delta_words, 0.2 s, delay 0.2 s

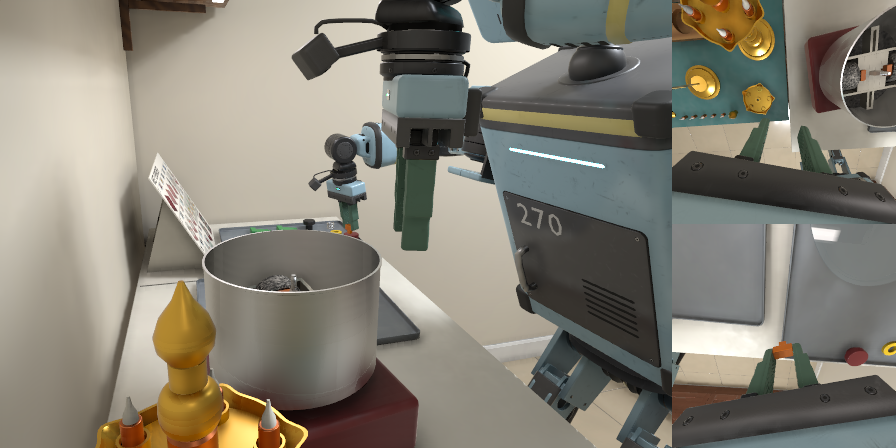R 47 364 1233, 15 99 7, -59 3 81, 25. L 65 115 386, 0 100 0, 0 0 100, 40. Base. Camera 1261, 1 28 96, 100 -2 0

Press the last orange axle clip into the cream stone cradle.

R left 20 up 42 near 103 tipnear 1 ccw 13 tipright 2 close 25 L right 0 tipaway 0 B500500500
